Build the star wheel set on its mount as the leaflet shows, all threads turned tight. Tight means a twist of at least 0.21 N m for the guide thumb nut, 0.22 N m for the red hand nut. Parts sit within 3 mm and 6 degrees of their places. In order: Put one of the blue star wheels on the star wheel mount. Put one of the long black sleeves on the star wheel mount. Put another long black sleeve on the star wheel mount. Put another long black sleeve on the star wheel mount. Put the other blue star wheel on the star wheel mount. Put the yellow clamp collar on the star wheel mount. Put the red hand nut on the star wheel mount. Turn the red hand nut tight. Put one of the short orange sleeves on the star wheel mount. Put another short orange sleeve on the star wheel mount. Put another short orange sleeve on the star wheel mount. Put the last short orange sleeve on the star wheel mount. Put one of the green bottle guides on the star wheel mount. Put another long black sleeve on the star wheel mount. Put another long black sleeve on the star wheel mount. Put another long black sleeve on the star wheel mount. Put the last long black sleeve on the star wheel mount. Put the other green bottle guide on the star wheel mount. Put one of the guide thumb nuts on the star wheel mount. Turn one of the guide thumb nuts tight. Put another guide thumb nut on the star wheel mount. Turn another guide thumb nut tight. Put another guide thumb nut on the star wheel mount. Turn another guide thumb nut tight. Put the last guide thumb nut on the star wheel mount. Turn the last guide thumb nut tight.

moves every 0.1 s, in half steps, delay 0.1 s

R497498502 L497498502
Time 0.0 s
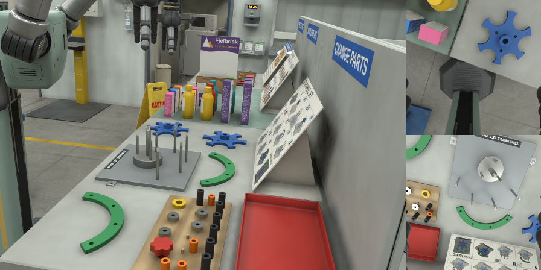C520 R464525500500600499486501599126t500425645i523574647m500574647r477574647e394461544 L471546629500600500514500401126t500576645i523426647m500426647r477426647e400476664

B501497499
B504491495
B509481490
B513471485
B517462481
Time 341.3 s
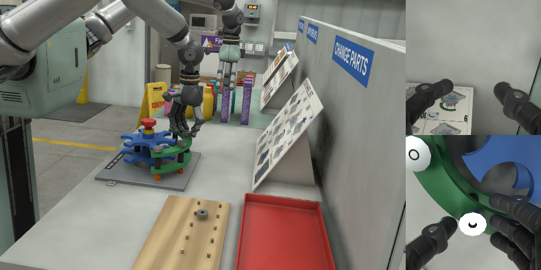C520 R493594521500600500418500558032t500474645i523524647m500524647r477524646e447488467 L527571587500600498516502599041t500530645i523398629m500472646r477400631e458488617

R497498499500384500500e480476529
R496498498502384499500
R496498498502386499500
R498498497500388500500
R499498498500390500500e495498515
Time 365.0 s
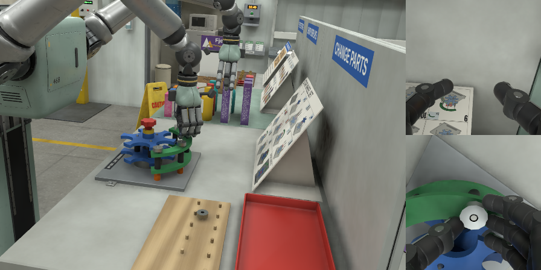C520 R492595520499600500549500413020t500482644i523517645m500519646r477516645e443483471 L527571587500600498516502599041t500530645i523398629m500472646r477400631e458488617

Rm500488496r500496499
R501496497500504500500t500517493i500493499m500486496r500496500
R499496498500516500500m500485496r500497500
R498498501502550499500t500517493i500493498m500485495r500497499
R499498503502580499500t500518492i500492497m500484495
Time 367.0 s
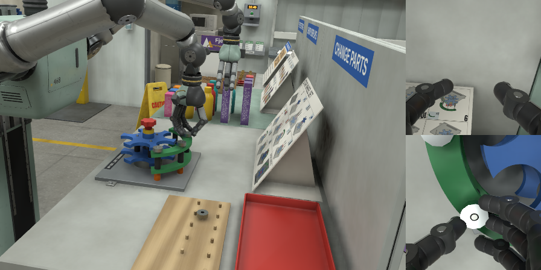C520 R495595523499600500412499548017t500484643i523514645m500519647r477507642e454501462 L527571587500600498516502599041t500530645i523398629m500472646r477400631e458488617

R497496495500560500500e501504502
R497496495500560500500e498496504
R495498496500562500500
R495496496500562500500
R496496498500554500500t500517493m500483494e503504501
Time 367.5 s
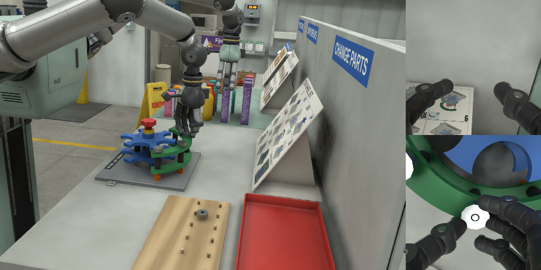C520 R496595522500600500452500588017t500484643i523513645m500519647r477507642e454501462 L527571587500600498516502599041t500530645i523398629m500472646r477400631e458488617

R498498501500530500500
hold
hold
Ri500497499m500482493
R498498501502506499500
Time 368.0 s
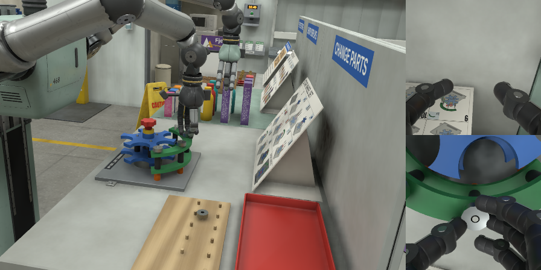C520 R495595521499600500474500597017t500484644i523511644m500519647r477507642e454501462 L527571587500600498516502599041t500530645i523398629m500472646r477400631e458488617

R498498501502522499500
R498498501500536500500e499498506
R500498500500542500500e495490508
R500498500502538499500
R501498502502524499500
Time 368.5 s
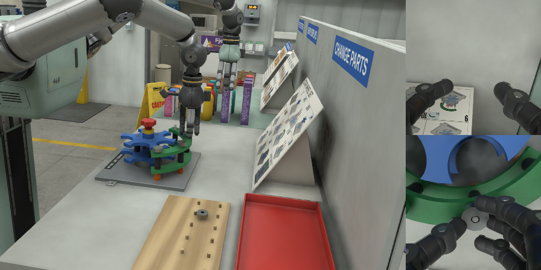C520 R495595521499600500499500600018t500484644i523510644m500520647r477507642e454501462 L527571587500600498516501599041t500530645i523398629m500472646r477400631e458488617

R501498502
hold
hold
R501498502499520498500
R500498500499538498500i500499499m500480492
R500498500502544499500e498496504
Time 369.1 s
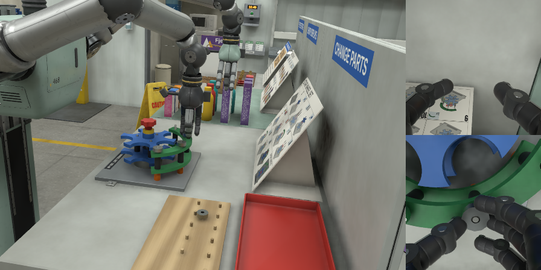C520 R495595520499600500510500600018t500484644i523510644m500520647r477507642e454501461 L527571587500600498516501599041t500530645i523398629m500472646r477400631e458488617

R502498499502542499500
R503498501501528497500
hold
hold
R503498501500522500500
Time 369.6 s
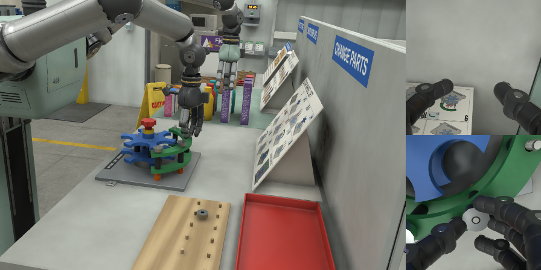C520 R495595520500600500535500594019t500484644i523509644m500520647r477507642e454501461 L527571587500600498516501599041t500530645i523398629m500472646r477400631e458488617

R503498501500538500500e504506502
R502498499502544499500e501500502
R502498499501542497500e497492502
R503498501501528497500
R504498500i500501501m500479492
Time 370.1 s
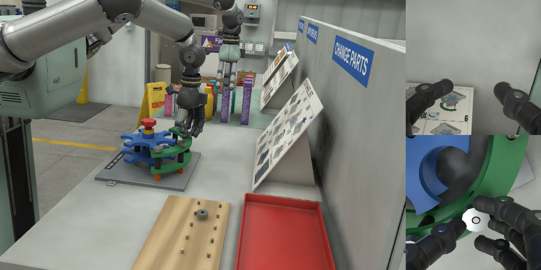C520 R494595520499600500559500581019t500484644i523509644m500520647r477507642e454501460 L527571587500600498516501599041t500530645i523398629m500472646r477400631e458488617

R504498500500506500500
hold
hold
R504498500t500513494i500502500m500483494
Rt500505498i500501500m500494498
Rt500499500m500501500
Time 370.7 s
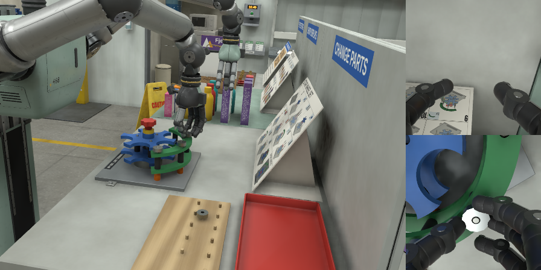C520 R494595520499600500563501578020t500483644i523508644m500521647r477507642e454500461 L527571587500600498516502599041t500530645i523398629m500472646r477400631e458488617

R504498500502504499500r500501500
Ri500502500m500501500r500502500
Rt500501500i500504501m500501500
Rt500499499i500507501m500503500r500504500
Rt500494500i500516502m500506500r500510502
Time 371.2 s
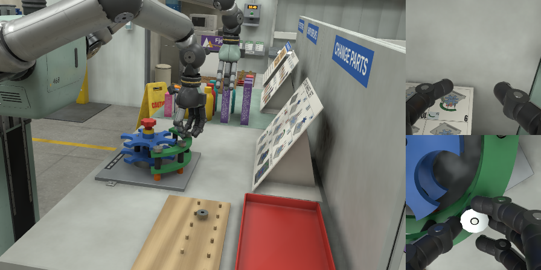C520 R494595520499600500564500577024t500480645i523507643m500522647r477509642e454501460 L527571587500600498516502599041t500530645i523398629m500472646r477400631e458488617

Rt500490500i500521503m500507500r500514503
Rt500490500i500523503m500504500r500513503
Rt500495500i500509501m500500499r500509502
R496486498500496500500t500499500i500502500m500499499r500506501
R496460493499486498500i500498500r500504501
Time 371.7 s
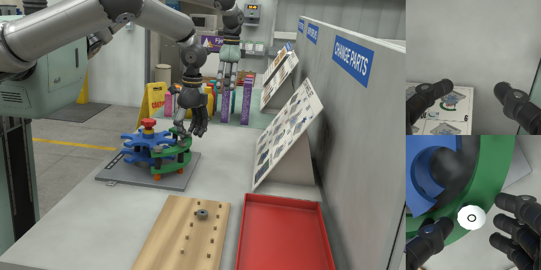C520 R495595520499600500564500577039t500471645i523529646m500528647r477524646e454501460 L527571587500600498516502599041t500530645i523398629m500472646r477400631e458488617

R498446482499470498500e479462497
R502458458500446500500e475462483
R508478436501430502500e477470470
R509494428501422502500e481478465
R509502428500422500500e483484466
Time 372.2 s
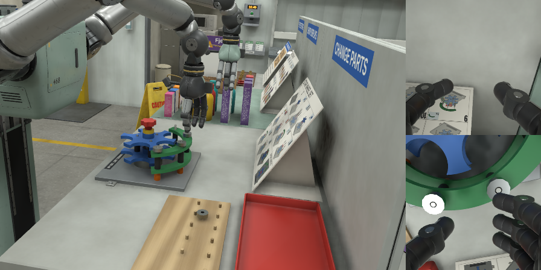C520 R497586510500600500525500597038t500471645i523528646m500527646r477527647e448492456 L527571587500600498516502599041t500530645i523398629m500472646r477400631e458488617

R509508428500422500500e483486468
R508512429500422500500
R508512429500422500500
R507514428500420500500e493504466
R508516429500422500500e500518458
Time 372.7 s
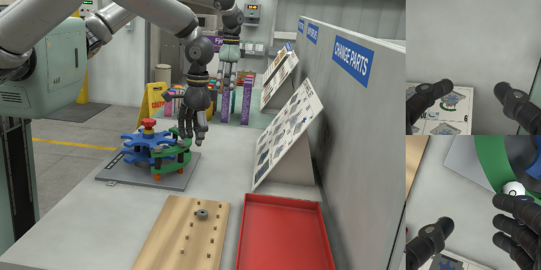C520 R500588491499600500453499588038t500471645i523528646m500527646r477527647e443488447 L527571587500600498516502599041t500530645i523398629m500472646r477400631e458488617

R509520428500422500500e502528454
R509520431499424498500e504538453
R509522431499422498500e504540453
R509522431500420500500e501532460
R507522432500420500500e499530465
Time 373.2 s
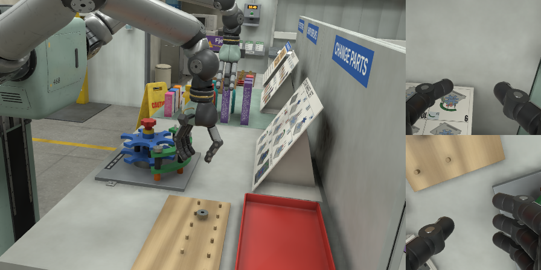C520 R503594472500600500406500534038t500471645i523528646m500527646r477527647e443495434 L527571587500600498516502599041t500530645i523398629m500472646r477400631e458488617

R506524435500422500500e500528469
R509524435499422498500e499528472
R508528434499422498500e501532471
R506530435500424500500e501536471
R507530439500424500500e501534476
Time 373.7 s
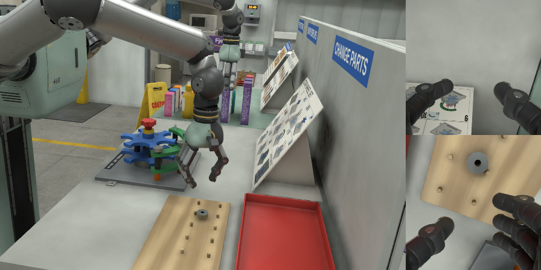C520 R506602454500600500407500463038t500471645i523528646m500527646r477527647e442503424 L527571587500600498516502599041t500530645i523398629m500472646r477400631e458488617

R508530448499430498500e502530485
R503528460499444498500e504530488
R501524476500460500500e505524492
R500512488500480500500
hold
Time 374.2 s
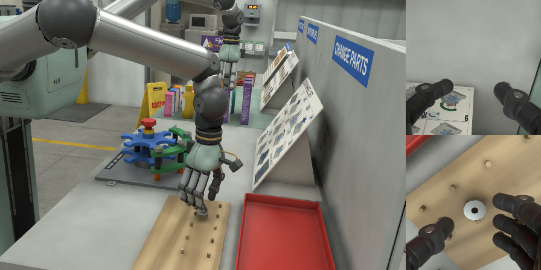C520 R508609443499600500438500422038t500471645i523528646m500527646r477527647e441510418 L527571587500600499516501599041t500530645i523398629m500472646r477400631e458488617

hold
hold
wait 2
R498498501
R499498503
hold
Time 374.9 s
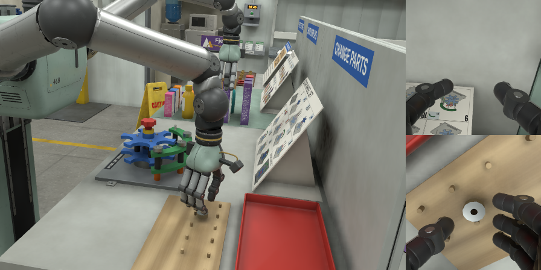C520 R508609443499600500438500421038t500471645i523528646m500527646r477527647e441510419 L527571587500600499516501599041t500530645i523398629m500472646r477400631e458488617

hold
R497498499
hold
R496508498
R496522498
R496528500
R497524499t500501500r500499500
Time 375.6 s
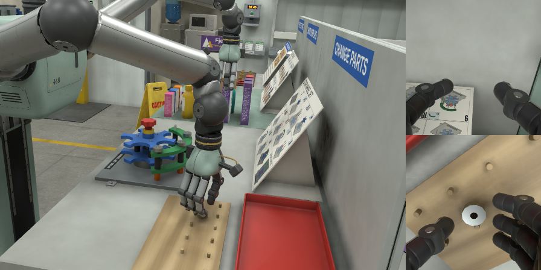C520 R508613443499600500438500421038t500471645i523528646m500527646r477527647e442512418 L527571587500600499516501599041t500530645i523398629m500472646r477400631e458488617

R497518499t500504500i500496500m500496500r500495500e509524499
R497512499t500505500i500493500m500493500e505520497
R497506499t500505500i500496500m500496500r500495500e506512501
R498502501t500505500i500496500m500496500r500495500e505506504
Rt500505500i500496500m500496500r500496500e503500505
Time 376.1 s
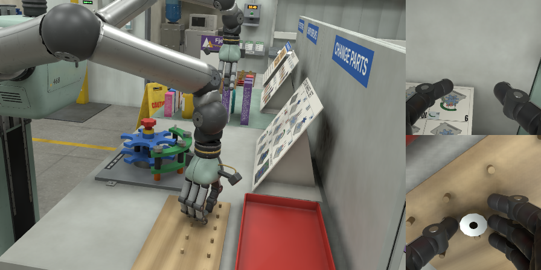C520 R508617443499600500438500421029t500476645i523522646m500522646r477522647e443516417 L527571587500600499516501599041t500530645i523398629m500472646r477400631e458488617

hold
Rt500501500i500501500m500500499
Rt500504498i500501500m500498499r500499499
Rt500505498i500500499r500498499
Rt500506498i500497499m500495499r500497499
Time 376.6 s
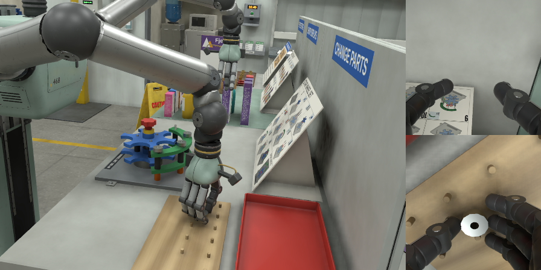C520 R508617443499600500438500421025t500479644i523521646m500522646r477518646e443515418 L527571587500600499516501599041t500530645i523398629m500472646r477400631e458488617

R497496499i500498500
R497478499t500504499
R497456502500496500500m500494499
R493442523500482500500i500499500
R486438546500468500500
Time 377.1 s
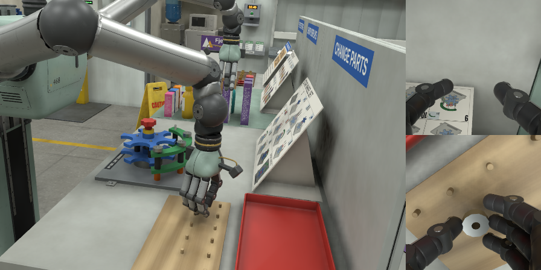C520 R507611443499600500440500420024t500480644i523518646m500522647r477516645e442513418 L527571587500600499516501599041t500530645i523398629m500472646r477400631e458488617

R481442568500458500500m500493498
R478448582500452500500
R475454589500450500500
R474458591500450500500
R473464592500450500500
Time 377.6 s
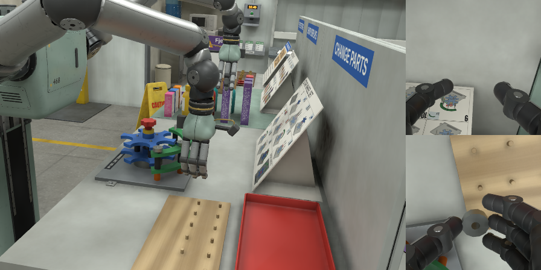C520 R502597464500600500478500402024t500480644i523518646m500522647r477516645e442503424 L527571587500600499516501599041t500530645i523398629m500472646r477400631e458488617

R472466595500450500500
R473468597501450502500
R475470596501452502500e511472559
R475472596502450499500e510472562
R473474597502450499500
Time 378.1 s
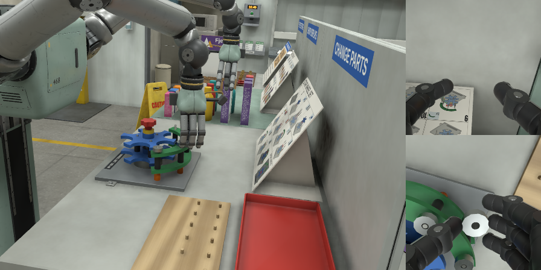C520 R496589490500600500525500403024t500480644i523518646m500522647r477516645e444495437 L527571587500600499516501599041t500530645i523398629m500472646r477400631e458488617

R472478595500450500500
R473480597500450500500
R474482599501452502500
R473486597501452502500
R474490591502454499500
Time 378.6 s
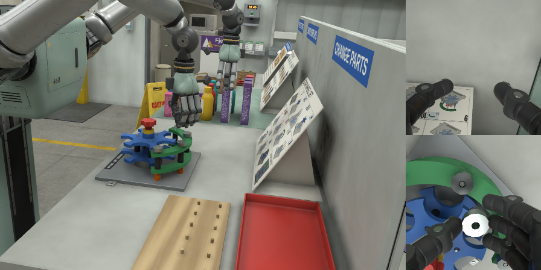C520 R489583517499600500567500425024t500480644i523518646m500522647r477516645e446489455 L527571587500600498516501599041t500530645i523398629m500472646r477400631e458488617

R476496583502458499500
R478506570500462500500
R482514558500468500500
R488522538502476499500
R493528516502484499500
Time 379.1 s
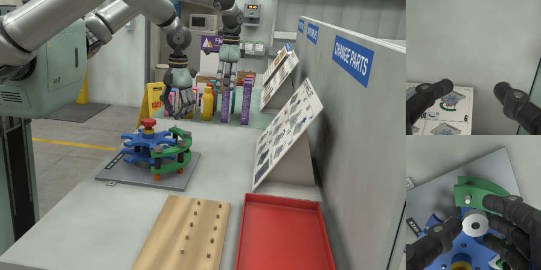C520 R483585537500600499589500454024t500480644i523518646m500522647r477516645e447488473 L527571587500600498516502599041t500530645i523398629m500472646r477400631e458488617

R495522503
hold
hold
R497498499
hold
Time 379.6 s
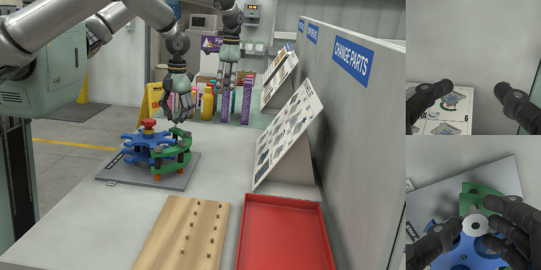C520 R483589539500600500591500458024t500480644i523518646m500522647r477516645e448490475 L527571587500600498516502599041t500530645i523398629m500472646r477400631e458488617

R497502499498500497500
R496506500496500493500
R494508501
R496506500
R499506498
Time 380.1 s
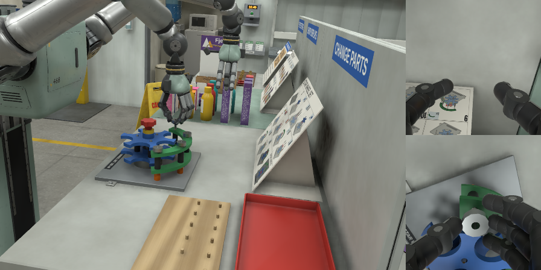C520 R483591539503600498591496458024t500480644i523518646m500522647r477516645e448490477 L527571587500600498516502599041t500530645i523398629m500472646r477400631e458488617

R498506497
R496508498
R496508498
R497504499
hold
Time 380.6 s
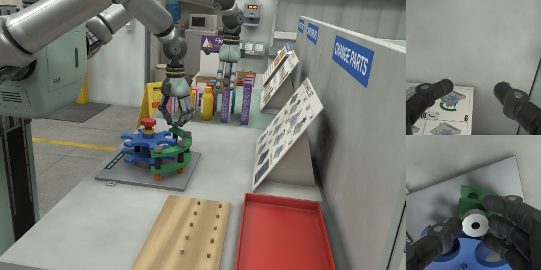C520 R483593539503600498591497458024t500480644i523518646m500522647r477516645e448491477 L527571587500600498516502599041t500530645i523398629m500472646r477400631e458488617

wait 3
R498498497
R498498497499500498500
hold
R496498498
hold
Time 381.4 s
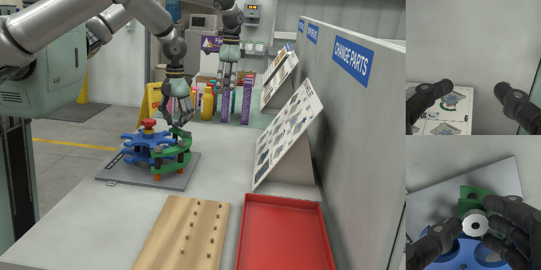C520 R483593539504600498591496458024t500480644i523518646m500522647r477516645e448491477 L527571587500600498516502599041t500530645i523398629m500472646r477400631e458488617

hold
R498502497t500504499i500499500m500492497r500499500
R498506497500508500500t500507498i500498499m500490497r500497499
R499504498500546500500
R499502498500586500500t500508498i500498499
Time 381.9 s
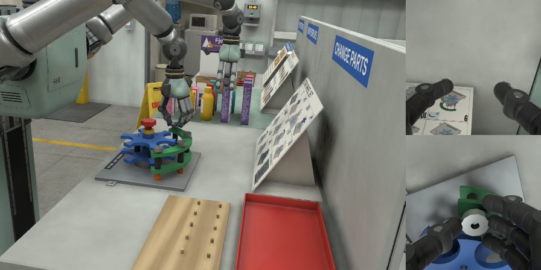C520 R483594539504600498590496456024t500480644i523517646m500521646r477515645e449492477 L527571587500600498516502599041t500530645i523398629m500472646r477400631e458488617

R499502498500606500500r500499500
R499500498500608500500i500499500
R501500497500610500500e514526503
R500500496500608500500e505512504
R500500496500610500500e501504506
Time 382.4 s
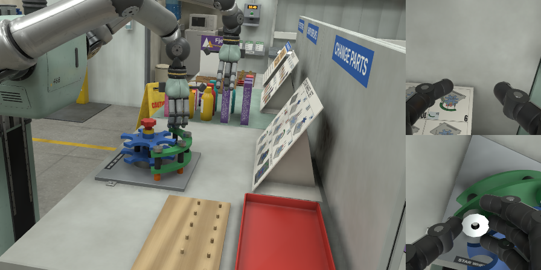C520 R483594539500600496519496402023t500481644i523515645m500521646r477513645e453499477 L527571587500600498516502599041t500530645i523398629m500472646r477400631e458488617

R500500496500610500500t500507498e504508502
R500502496500610500500t500506498e504506500
R500500496500608500500e504506495
R499500494500610500500i500501501r500501501e503504493
R497500495500610500500t500505499m500491498
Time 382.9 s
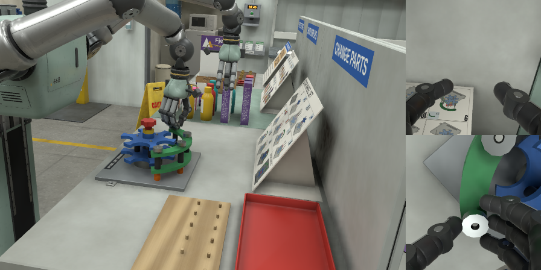C520 R484594539496600498426495433023t500480645i523515645m500521646r477513645e453499476 L527571587500600498516502599041t500530645i523398629m500472646r477400631e458488617

R498500497500610500500e506510487
R498500497500610500500e504508488
R498498497500608500500t500504499m500493498e503506486
R498500497500610500500t500503499m500494498e505510485
R498500497500610500500t500502500i500501500m500495499r500501500e504506488
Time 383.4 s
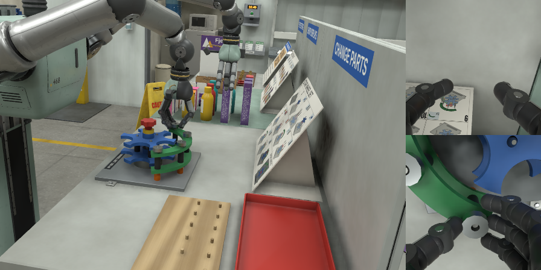C520 R483594538495600502405495530022t500481645i523516646m500521646r477514646e454501471 L527571587500600498516502599041t500530645i523398629m500472646r477400631e458488617

R496500498500608500500t500501500m500496499e504506488
R496500498500610500500i500502500r500502500e501502490
R495498496500610500500e502504492
R495498496500610500500t500500499m500496500e500500496
R496498498500610500500e502504499
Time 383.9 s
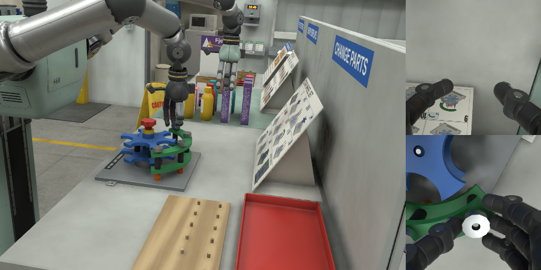C520 R483594538499600505477495597023t500481645i523518646m500522647r477515646e455502468 L527571587500600498516502599041t500530645i523398629m500472646r477400631e458488617

R496498498500610500500t500502499m500494498e499500503
R494500499500610500500t500504499i500498500m500492498r500498500e498494508
R496498500500608500500t500506498i500497499m500491497r500497499e497496511
R497498499500604500500t500505499i500498500m500493499r500498500
R496498498500566500500t500501500i500501500m500498500r500501500
